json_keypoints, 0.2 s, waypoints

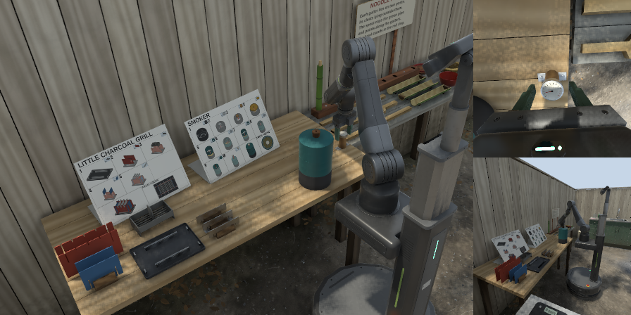R 484 -229 70, 0 0 -100, 2 -100 0, 68. Base. Camera -793 1118 1331, 69 -41 -60, -55 -83 -8
{"arm": {"points": [483.8, -229.3, 190.2, 483.5, -185.4, 70.2, 485.0, -273.3, 70.2]}, "base": [0.0, 0.0, 0.000]}

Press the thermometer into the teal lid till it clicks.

{"arm": {"points": [483.6, -229.3, 190.2, 483.7, -205.4, 70.2, 484.5, -253.3, 70.3]}, "base": [-0.1, 0.0, 0.000]}
